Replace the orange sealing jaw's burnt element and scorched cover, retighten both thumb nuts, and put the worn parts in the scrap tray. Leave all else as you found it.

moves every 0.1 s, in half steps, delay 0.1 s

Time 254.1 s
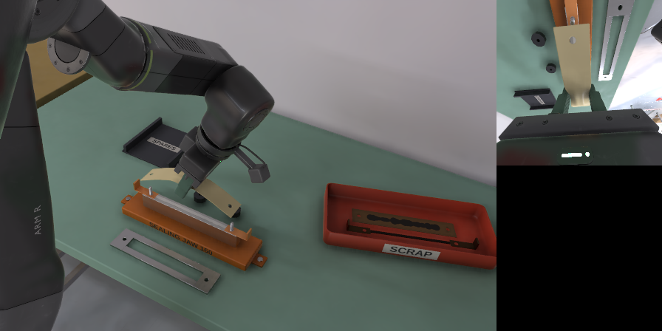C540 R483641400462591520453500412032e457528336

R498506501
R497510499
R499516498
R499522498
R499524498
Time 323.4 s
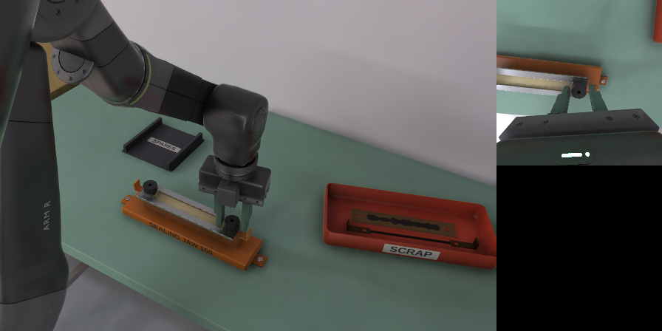C540 R505653389500600500596500472034e459530340

R499496498500404500500
R497496499500394500500
R497498499500392500500
R498498501500392500500
R500500500500394500500
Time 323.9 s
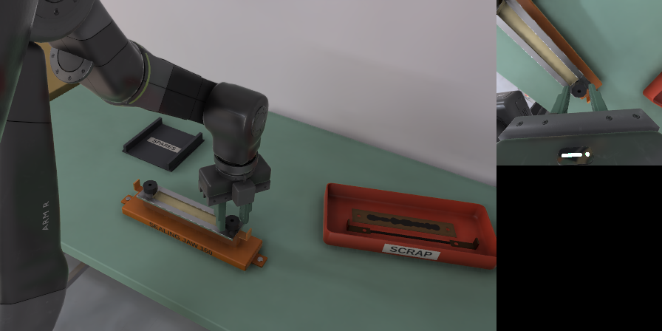C540 R505652389500600500586500552034e459530340

R499500498500394500500
R499500498500392500500
R499498498500392500500
R499498498500394500500
R497498499500394500500
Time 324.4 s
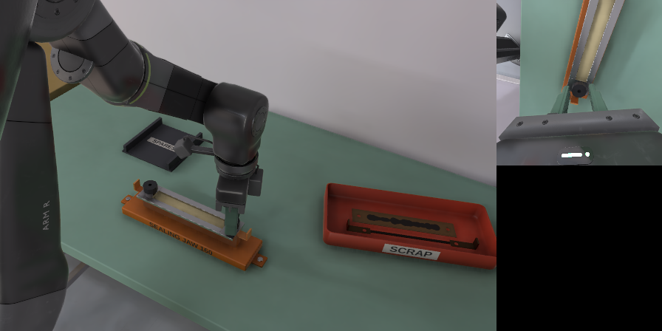C540 R505652389500600500502500600034e459530340

R497500499500392500500
R497500499500392500500
R499500498500394500500
R499498498500394500500
R499498498500394500500
